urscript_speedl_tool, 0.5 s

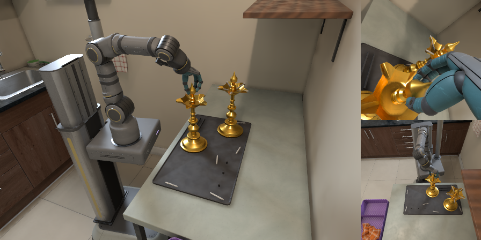R 23 384 810, 0 100 0, 78 0 62, 24, tips 11 21 104, 20 57 105, 5 58 104. Base. Camera 660, -3 54 84, 100 6 0

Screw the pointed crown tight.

speedl(in_tool([0.000, 0.000, -0.001, 0.00, 0.00, 1.11]), a=5)
rq_move(228)
set_thumb([0.003, 0.001, 0.000])
set_index([0.000, -0.002, 0.000])
set_middle([0.000, -0.002, -0.001])
set_base([0.000, 0.000, 0.000])
